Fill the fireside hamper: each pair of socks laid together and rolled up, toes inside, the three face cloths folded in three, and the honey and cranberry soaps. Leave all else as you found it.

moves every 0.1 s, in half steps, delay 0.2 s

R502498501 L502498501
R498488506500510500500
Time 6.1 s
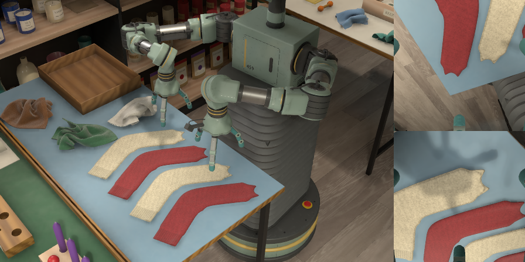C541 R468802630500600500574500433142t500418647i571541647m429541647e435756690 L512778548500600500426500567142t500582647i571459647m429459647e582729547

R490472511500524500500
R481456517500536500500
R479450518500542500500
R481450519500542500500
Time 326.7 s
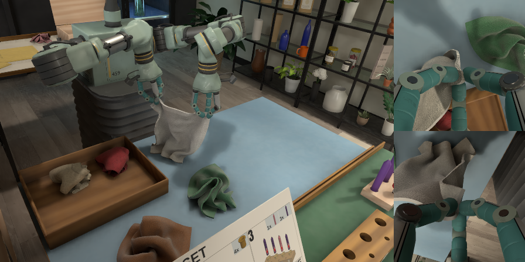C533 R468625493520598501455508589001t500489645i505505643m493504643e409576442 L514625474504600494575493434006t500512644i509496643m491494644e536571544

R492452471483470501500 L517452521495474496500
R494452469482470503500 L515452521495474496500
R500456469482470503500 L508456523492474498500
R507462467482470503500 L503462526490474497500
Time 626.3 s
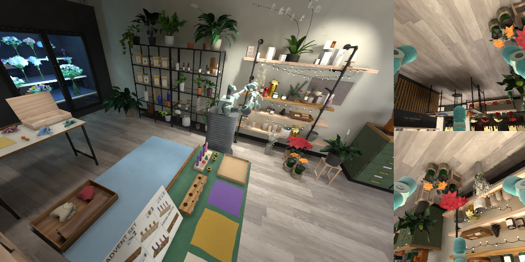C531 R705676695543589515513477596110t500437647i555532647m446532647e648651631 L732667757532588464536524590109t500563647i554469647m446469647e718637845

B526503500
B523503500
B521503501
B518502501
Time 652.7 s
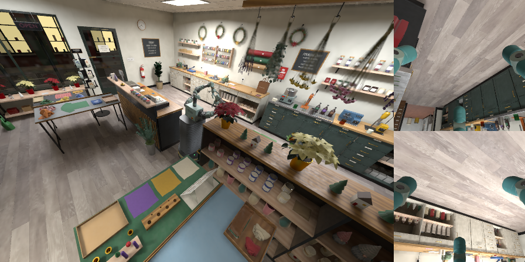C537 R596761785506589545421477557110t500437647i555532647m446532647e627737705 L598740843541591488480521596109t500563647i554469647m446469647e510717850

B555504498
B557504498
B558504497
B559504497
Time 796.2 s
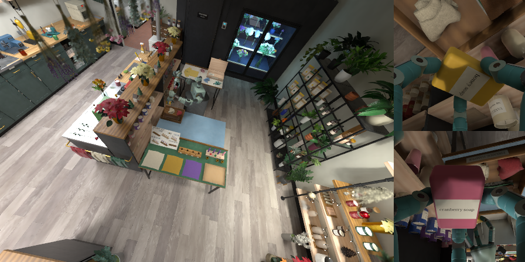C555 R471882730481589459559477423053t500463646i529515646m471516646e463870807 L452908655484598511464505407053t500536646i529484646m470484646e527857619

L487564465488530489500
L486566464488530489500
L486564464488530489500
L488562467488528489500
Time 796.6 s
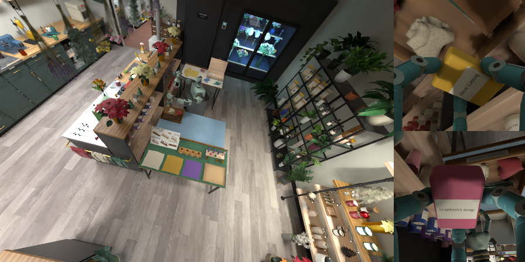C555 R471882730481589459559478423053t500463646i529515646m471516646e463870807 L450921648493600506447501415053t500536646i529484646m470484646e522862622

L495540477490520492500
hold
L503500498498502501500
L503496501
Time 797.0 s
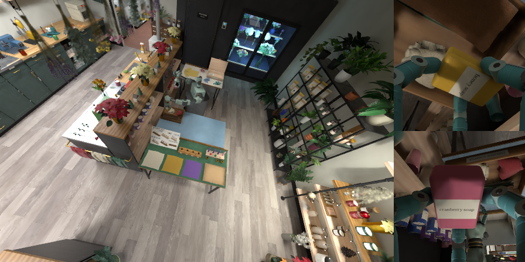C555 R471882730481589459559478423053t500463646i529515646m471516646e463870807 L448931642500600500434500425053t500536646i529484646m470484646e517867626

L503496501
hold
hold
L501496502
hold
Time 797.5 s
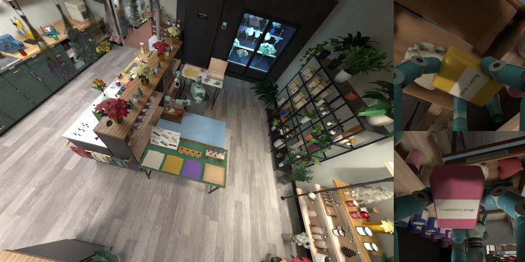C555 R471882730481589459559478423053t500463646i529515646m471516646e463870807 L448931642500600500434500425053t500536646i529484646m470484646e517867626

hold
hold
L500516507500514500500
L497536514500526500500
L496552519500536500500
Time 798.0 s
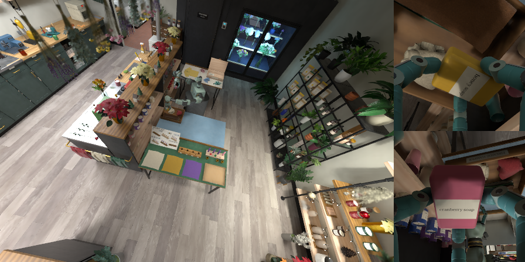C555 R471882730481589459559477423053t500463646i529515646m471516646e463870807 L447931642500600500434500425053t500536646i529484646m470484646e517867626

L496554519500536500500
L495552518500538500500
L496552519500538500500
L495552518501538502500
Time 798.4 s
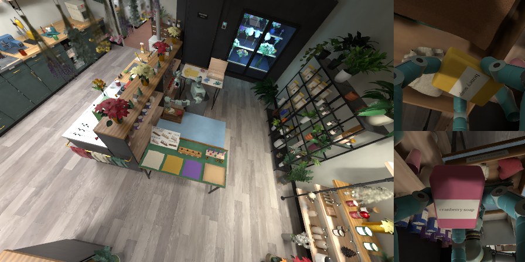C555 R471882730481589459559477423053t500463646i529515646m471516646e463870807 L446939645500600500421500438053t500536646i529484646m470484646e515871627

L495550518501534502500
L498534511501524502500
hold
hold
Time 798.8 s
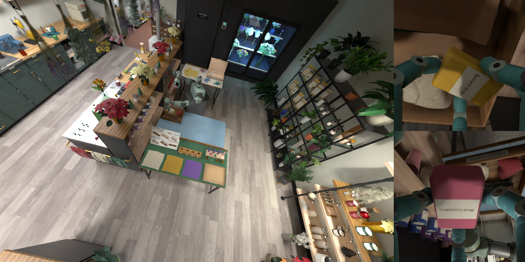C555 R471882730481589459559477423053t500463646i529515646m471516646e463870807 L445949648500600500409500458053t500536646i529484646m470484646e512877629

hold
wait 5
L504498499
L504502499
L504508499
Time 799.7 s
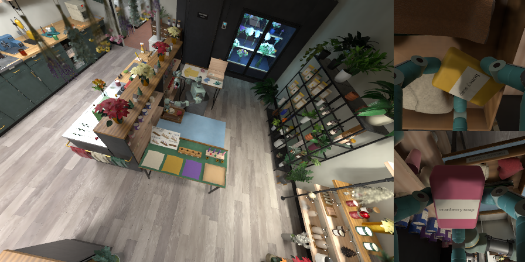C555 R471882730481589459559477423053t500463646i529515646m471516646e463870807 L444951649500600500407500463053t500536646i529484646m470484646e512879629

L503510501
L503512501
L503510501
L503510501
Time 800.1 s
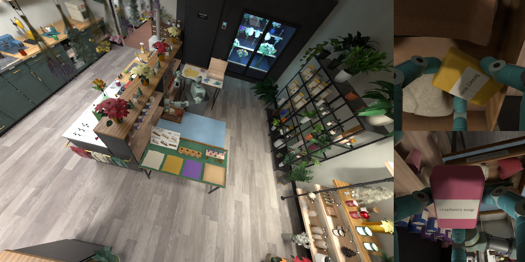C555 R471882730481589459559477423053t500463646i529515646m471516646e463870807 L445953649500600500407500463053t500536646i529484646m470484646e512879629

L503510501
L503510501499500498500
L503510501
L503510501
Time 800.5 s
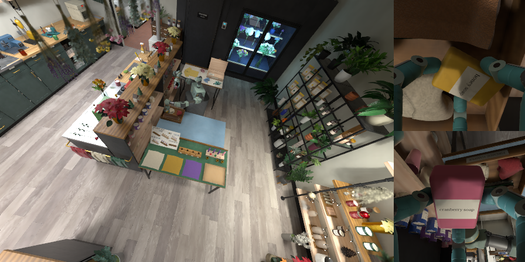C555 R471882730481589459559477423053t500463646i529515646m471516646e463870807 L445956649500600500407500463053t500536646i529484646m470484646e512881629

L503510501
L504510499
L504510499
L504510499
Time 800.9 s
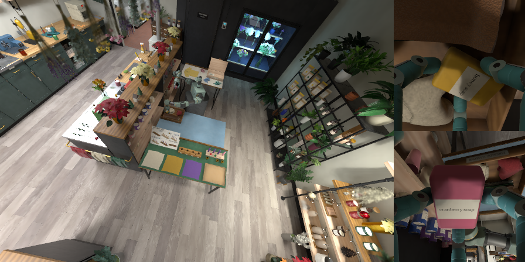C555 R471882730481589459559477423053t500463646i529515646m471516646e463870807 L445958649501600500407501463053t500536646i529484646m470484646e511883630

L503510501
L503510501
L503510501
L503510501
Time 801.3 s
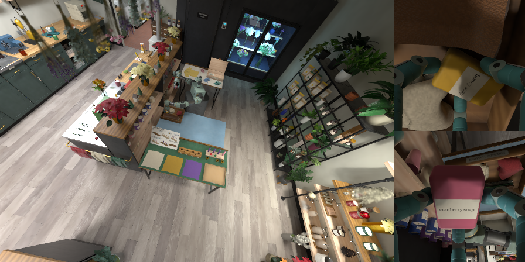C555 R471882730481589459559477423053t500463646i529515646m471516646e463870807 L445960649500600500407500463053t500536646i529484646m470484646e511884630

L503506501
L503504501
L502504499
L503504501
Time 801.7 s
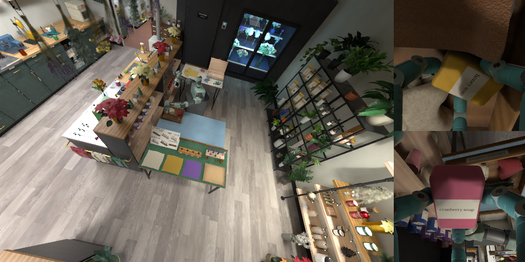C555 R471882730481589459559477423053t500463646i529515646m471516646e463870807 L445963649501600500407500463053t500536646i529484646m470484646e511886630

L503504501
L504504499
L504504499
L504504499
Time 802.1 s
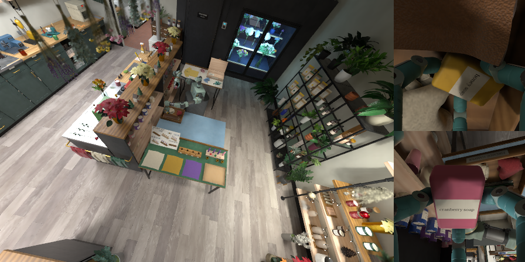C555 R471882730481589459559477423053t500463646i529515646m471516646e463870807 L444964649500600500407500463053t500536646i529484646m470484646e510886630

L503504501
L503504501
L503504501
L503496501
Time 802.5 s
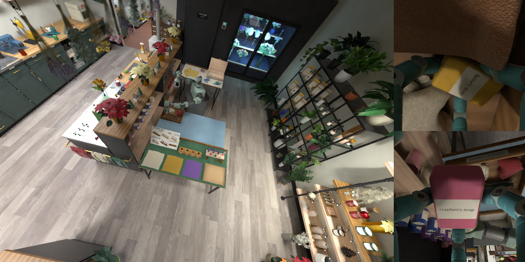C555 R471882730481589459559477423053t500463646i529515646m471516646e463870807 L445965649500600500407500463053t500536646i529484646m470484646e510887630

hold
hold
hold
hold
hold
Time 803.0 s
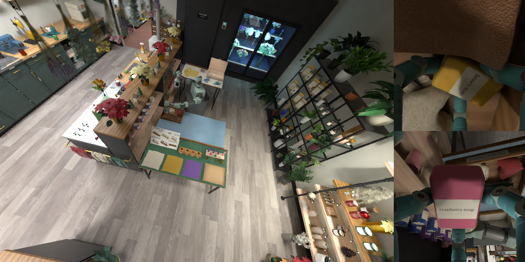C555 R471882730481589459559477423053t500463646i529515646m471516646e463870807 L444965649500600500407500463053t500536646i529484646m470484646e510887631

Lt499489497i493505498m513511495
L502498499t500496499i497502499m504504499
Lt500501500i501500500m499500500
Lt500502500i502499500m498499500
Lt500502500i502499500m498499500
hold
Lt500503500i503498500m497499500
hold
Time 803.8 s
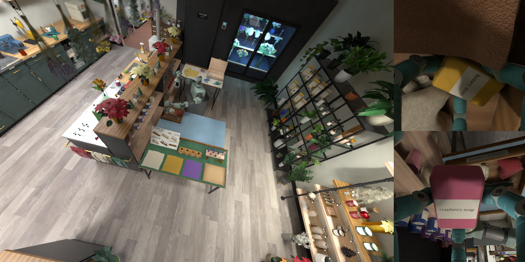C555 R471882730481589459559477423053t500463646i529515646m471516646e463870807 L444965649500600500407500463058t500539646i531483646m468482646e510887631

Lt500501500i504497500m497498500
Lm498498500
Li502498500m498498500
Lt500501500
hold
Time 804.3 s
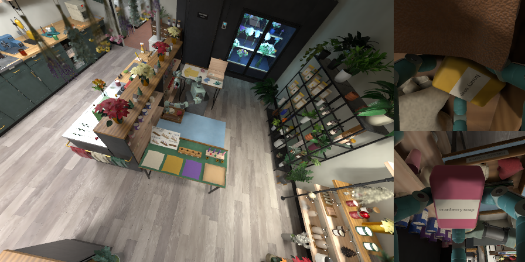C555 R471882730481589459559477423053t500463646i529515646m471516646e463870807 L444965649500600500407500463064t500541646i535481646m465481646e510887631

Lm500499500
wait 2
L504488499
L506478501
L503470501
L504468502
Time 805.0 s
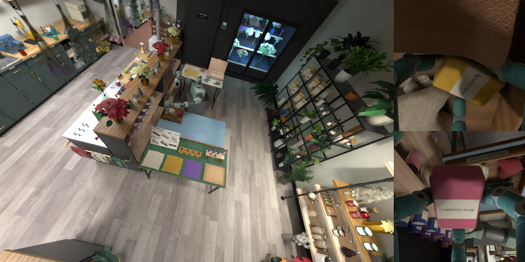C555 R471882730481589459559477423053t500463646i529515646m471516646e463870807 L444964649500600500407500463067t500542646i536480646m464479646e510887631

L503468501
L503466501t500501500i502499500m499499500
L503456501
L503442501t500501501i501499501
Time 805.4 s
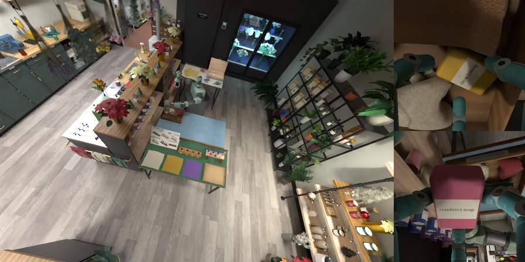C555 R471882730481589459559477423053t500463646i529515646m471516646e463870807 L445959649500600500407500463067t500542646i536480646m464479646e511884630

L503430501
L506430498500498500500t500504500i504497500m496498500
L517432494500494500500t500513500i511493500m488494500
L531436485500488500500t500514500i512493500m487493500
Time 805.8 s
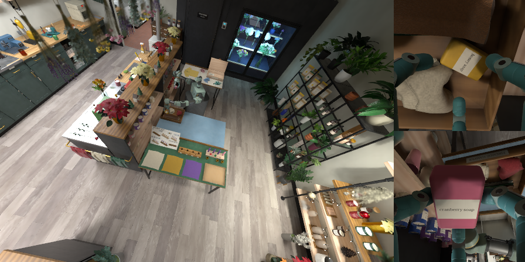C555 R471882730481589459559477423053t500463646i529515646m471516646e463870807 L444949649500600500407500463070t500543647i537479647m463478646e512878630

L540438477500484500500
L543440474500482500500
L543440474502482499500i502499500
L542440477502482499500
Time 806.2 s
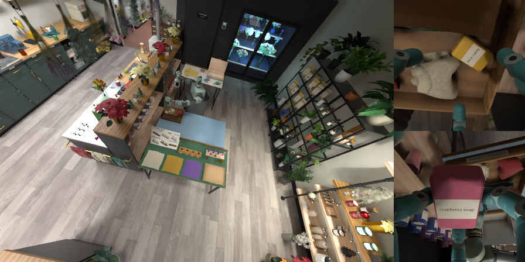C555 R471882730481589459559477423053t500463646i529515646m471516646e463870807 L449938646500600500410500456097t500557647i549472647m451472646e516870626

L541438478500482500500
L541438478500482500500
L541438475500482500500
L541440475500482500500
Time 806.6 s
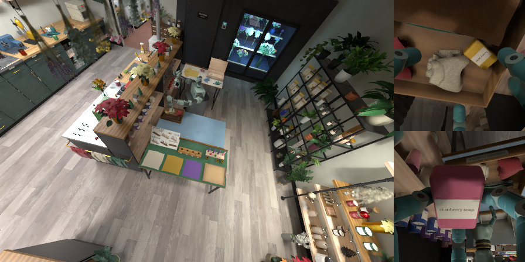C555 R471882730481589459559477423053t500463646i529515646m471516646e463870807 L456927642500600500416500446099t500558647i550471647m450471646e523864620

L542440477500482500500
L539444479500484500500
L527460487500490500500
L514480493
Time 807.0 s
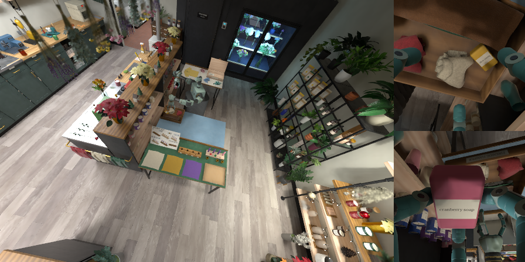C555 R471882730481589459559477423053t500463646i529515646m471516646e463870807 L463918638500600500422500438099t500558647i550471647m450471646e530857616

hold
Rt501516495i487487494m508494497
hold
hold
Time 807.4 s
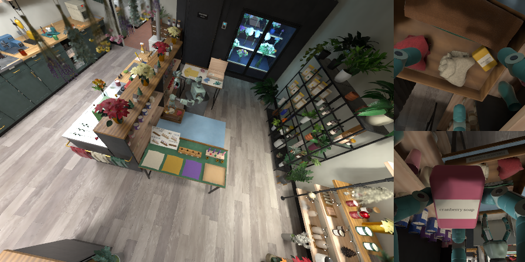C555 R471882730481589459559478423053t500463646i529515646m471516646e463870807 L466913635500600500425500434099t500558647i550471647m450471646e534855615

hold
L504496502
hold
L502498503
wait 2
B500500503
B499500512
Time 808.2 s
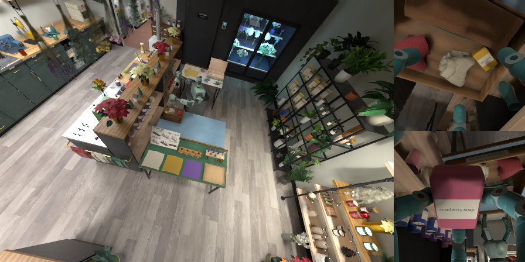C555 R471882730481589459559478423053t500463646i529515646m471516646e463870807 L466913636500600500425500434099t500558647i550471647m450471646e534855615

B499501526
B498502540
B498502552
L505498497 B497502562
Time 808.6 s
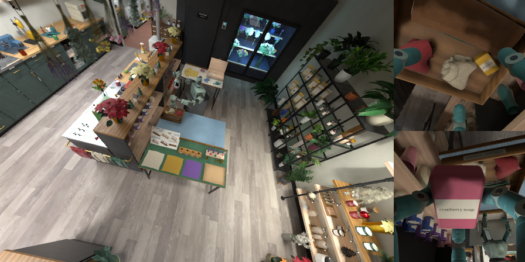C555 R472882725483589458563477426053t500463646i529515646m471516646e461870803 L471913631500600500428500431099t500558647i550471647m450471646e538855613

B497503570
B496503576
B496503579
B496503580
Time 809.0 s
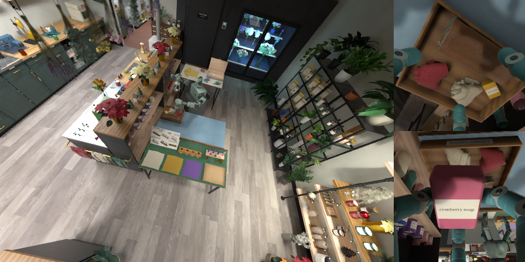C555 R477882705490589456575477438053t500463646i529515646m471516646e453870782 L493913613500600500441500419099t500558647i550471647m450471646e561855608

B497503577
B497503573
B497503565
B497502556
